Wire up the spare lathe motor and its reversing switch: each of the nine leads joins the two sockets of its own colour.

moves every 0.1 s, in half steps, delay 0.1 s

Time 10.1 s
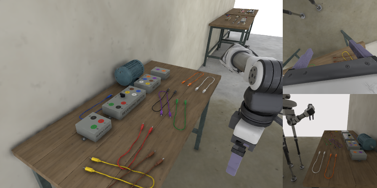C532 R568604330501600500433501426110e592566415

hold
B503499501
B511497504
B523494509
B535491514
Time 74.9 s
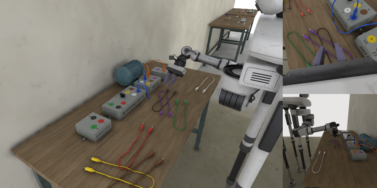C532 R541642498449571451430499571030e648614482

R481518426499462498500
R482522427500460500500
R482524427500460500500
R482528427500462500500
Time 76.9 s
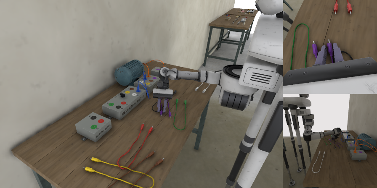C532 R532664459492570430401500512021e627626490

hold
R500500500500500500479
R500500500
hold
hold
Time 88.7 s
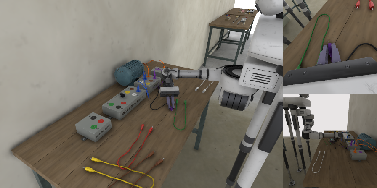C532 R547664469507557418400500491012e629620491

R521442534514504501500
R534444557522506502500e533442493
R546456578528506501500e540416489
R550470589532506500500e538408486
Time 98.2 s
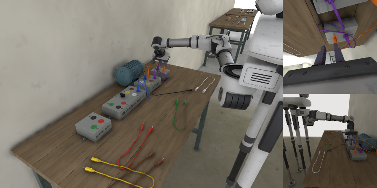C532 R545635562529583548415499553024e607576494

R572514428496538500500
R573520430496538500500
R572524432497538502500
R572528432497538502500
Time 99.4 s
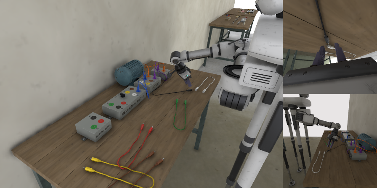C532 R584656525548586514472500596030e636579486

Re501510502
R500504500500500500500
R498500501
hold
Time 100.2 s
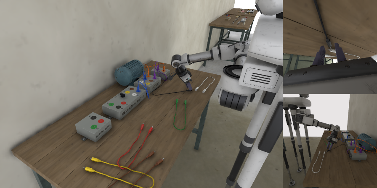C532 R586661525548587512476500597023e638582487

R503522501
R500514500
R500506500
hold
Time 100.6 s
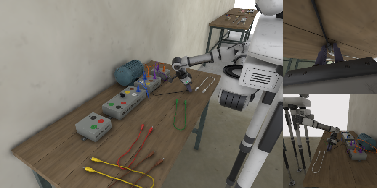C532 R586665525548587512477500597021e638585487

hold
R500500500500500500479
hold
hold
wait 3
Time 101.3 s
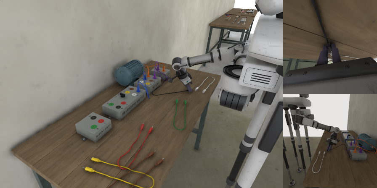C532 R586665525548587512477500597013e638585487

R499486498
R498460497
R497430495498500505500
R496408493496500514500
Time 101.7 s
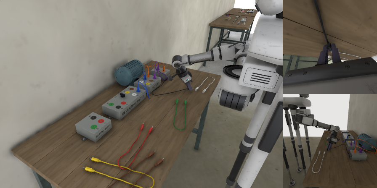C532 R586660524548587512476500597012e638583486

R494396490495500519500
R490394487494500522500
R489394485496500521500
R489392485496500521500
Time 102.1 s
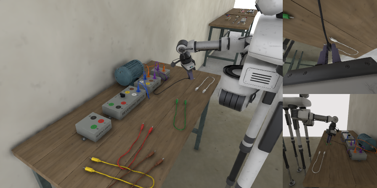C532 R584639522535593509476500597012e644573480

R489392484493500520500
R487392484493500520500e518492483
R488394482494500522500e514498488
R488394482496500521500e510494490
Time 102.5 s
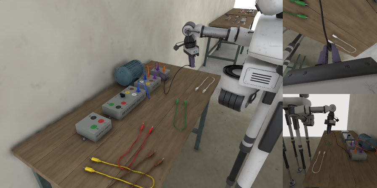C532 R581616519521598505476500597012e649568474

R486394478496500521500e503492494
R481396474494500522500e497492499
R476400470494500522500e492494502
R472400463494500522500e484494509
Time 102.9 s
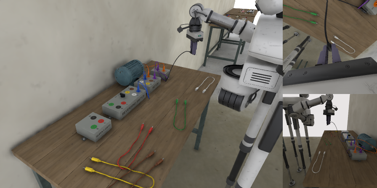C532 R578594514505600502477500597012e650566472

R465406453494500522500e484498511
R457414444494500522500e480494513
R450430434494498522500e481494511
R443446422494498522500e484500511
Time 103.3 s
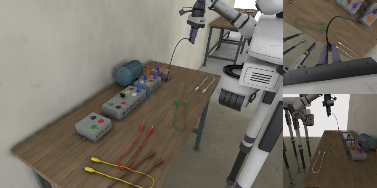C532 R570574504489599498476500597012e647565474

R435468417494500522500
R428490416494500522500
R423512419494500522500
R420530426493500524500
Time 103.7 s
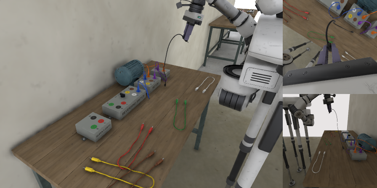C532 R556569486475597494476500597012e644565476

R417546437493500524500
R416560448495500524500
R418570459494500522500e492540523
R421576466494498522500e490544524
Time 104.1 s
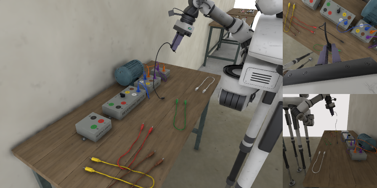C532 R539579474460591490476500597012e642570480

R425580476495500524500
R427584479495500524500
R428588483495500524500
R428588485495500524500
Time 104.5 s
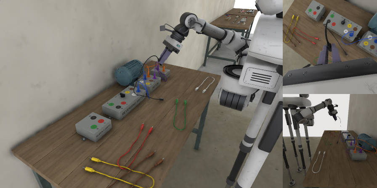C532 R524595468446583486476500597012e639580485

R425586485495500524500
R422582484496500521500
R420578483496500521500
R415574483495500524500
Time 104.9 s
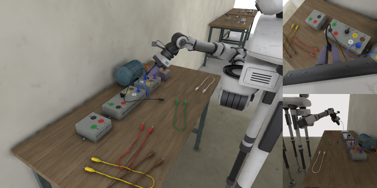C532 R509612464434573483476501597012e635592490

R410566482495500524500
R401552479497500523500
R398542477497500523500
R396536478495500524500
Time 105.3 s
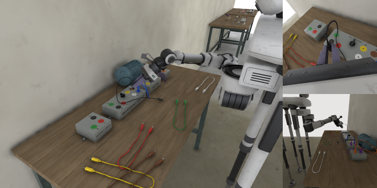C532 R489624460423561480475501597012e623602495

R410544482496500521500
R432564485497500515500
R458574491499500510500
R479572496
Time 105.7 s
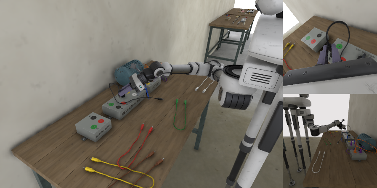C532 R473635456416550478475501597012e609614497

R493552499
hold
R501506502
hold
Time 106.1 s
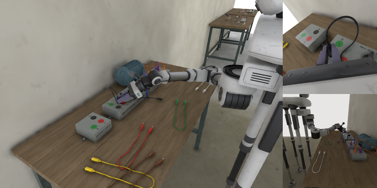C532 R471643456416549478475500597012e607622496

hold
R501506497498500501500
R503510496
R501514497498500501500
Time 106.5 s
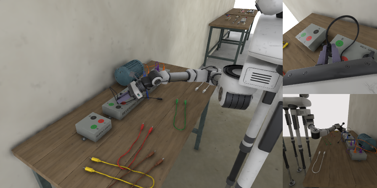C532 R472644455416549478475501597012e607622496

R500514500
R500514500
R500514500
R500516500
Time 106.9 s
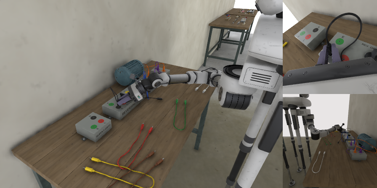C532 R472647455416549477475501597012e608625495

R500518500
R500524500
R500528500
R500532500
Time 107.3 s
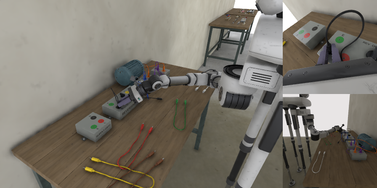C532 R472649455415548477475501597012e608627494

R500532500
R500534500
hold
R500524500
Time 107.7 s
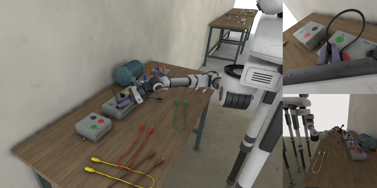C532 R472650455414545477475500597012e609629494

R500514500
R500506500
R500500500
R500498500
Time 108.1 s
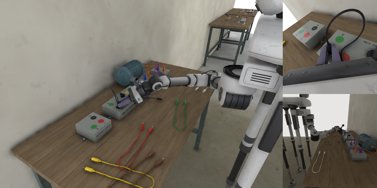C532 R472650455415548477475501597012e609628494

hold
hold
R502498499500500500512
hold
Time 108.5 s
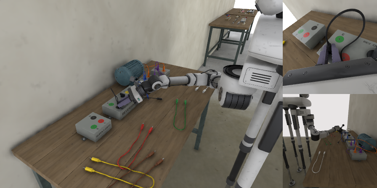C532 R472650455416549477475501597012e608627494

hold
hold
R509496504e510490501
R524488507e526480501
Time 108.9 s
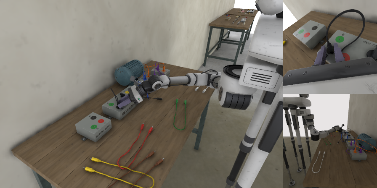C532 R472649455416548477475501597024e608627494

R538480511
R544478512501500497500
R543478515504496486500
R544480517507492476500
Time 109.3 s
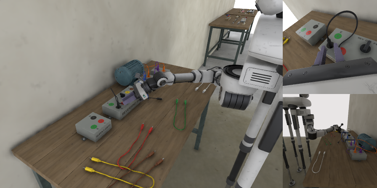C532 R480645458416550478475501597024e615623494

R545482519509490467500
R547484522510490465500
R548488524512490464506
R550490527514488463500
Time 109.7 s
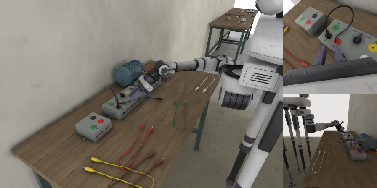C532 R489642462432569477469501595024e618605496

R548494528514488463500
R547498531514488463500
R547502531514490464500
R548504533516490463500
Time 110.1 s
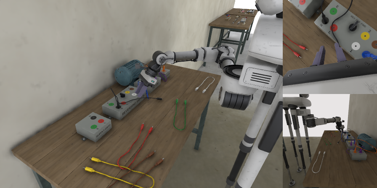C532 R499641469454587480461501592030e616591496

R546506534516490463500
R544508533517490465500
R544512533517490465500
R546514534519490464500
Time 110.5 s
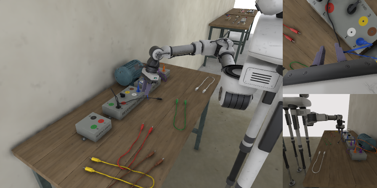C532 R509642475478597489455500589030e612581495

R544516533520490466500
R544518533520490466500
R542520534520490466500e470500503
R542524534521490468500e469510506
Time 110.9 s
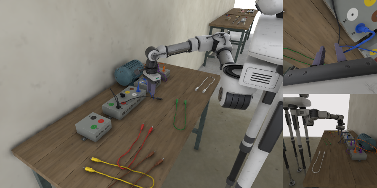C532 R518645483503600502448500586030e606573493

R537530530521490468500e464500502
R536532528523490467500
R532536525524490468500
R526542522523490471500
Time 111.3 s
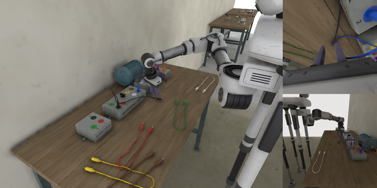C532 R526651489526595518442500582030e599573494

R519542517519492476500
R510538510514494483500
R505528504509498491500
R503514501
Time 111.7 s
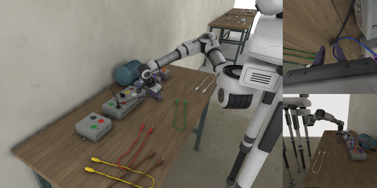C532 R530659492538587531438499578030e590574493

hold
hold
hold
R501502502497510499496
R504504503497522499500
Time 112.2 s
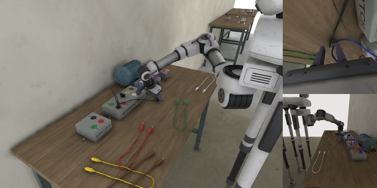C532 R530660492539587532438499579030e589574494

R505506504500528500500
R505504504500528500500
R505504504498528501500
R505504504498526501495
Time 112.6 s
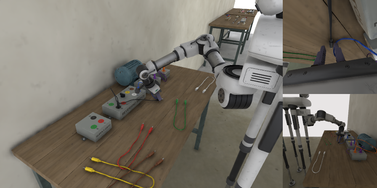C532 R531661493544587524453500588026e588576494

R505506504499516498500
R503510505
R501514506
R501518506
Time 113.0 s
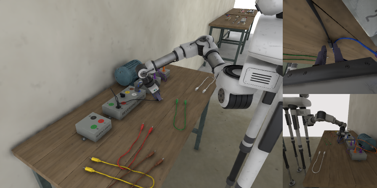C532 R532662494547587518464501593021e588578495

R500514504
R500508500
R500506500501500502479
hold
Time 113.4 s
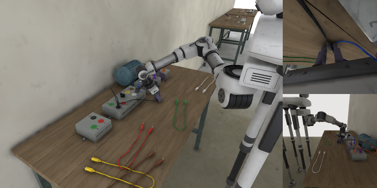C532 R532665495547586518464500593021e587579495

R500506500498500501500
hold
R500506500
hold
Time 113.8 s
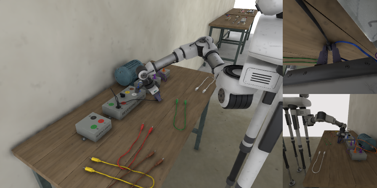C532 R532665495546587518464499593013e588579495

R501502497
R501482490
R501456481497502504500
R498440455494504515500
